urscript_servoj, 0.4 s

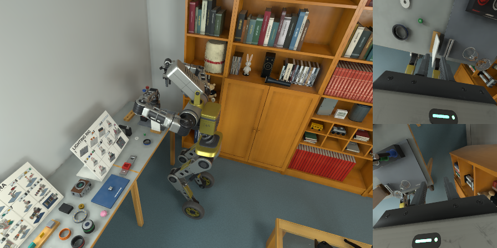R joints 113 70 -101 86 -82 101 23, 440 -430 242, 0 0 -100, -11 -99 0, 42. L joints 108 8 -104 96 -73 78 -96, 385 -32 173, 0 2 -100, 1 -100 -2, 26. Torso joints 324. Base. Camera -303 1242 1227, 25 -74 -62, -94 -34 3
servoj([1.9702, 1.2130, -1.7579, 1.5077, -1.4388, 1.7669, 0.4006]) # right
rq_move(157) # right
servoj([1.8933, 0.1352, -1.8130, 1.6668, -1.2686, 1.3689, -1.6712]) # left
rq_move(195) # left
set_torso([0.324])
set_base([0.000, 0.000, 0.0000])

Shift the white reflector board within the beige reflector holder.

servoj([1.8364, 0.1047, -1.8943, 1.6675, -1.3334, 1.2914, -1.6482]) # left
set_base([0.000, 0.000, -0.0004])
